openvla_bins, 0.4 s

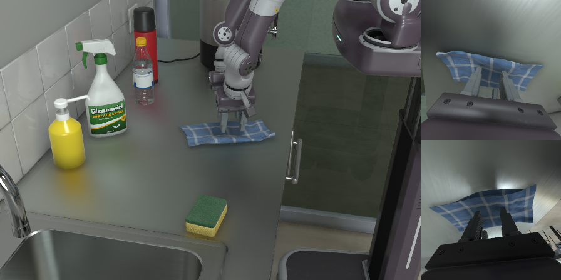R 51 -72 1424, 4 97 25, 99 -8 14, 40. L 59 -40 1365, -6 68 73, -99 8 -14, 40. Camera 709, 1 -86 -51

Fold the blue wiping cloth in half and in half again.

123 132 131 128 127 127 109 126 131 131 128 127 127 110
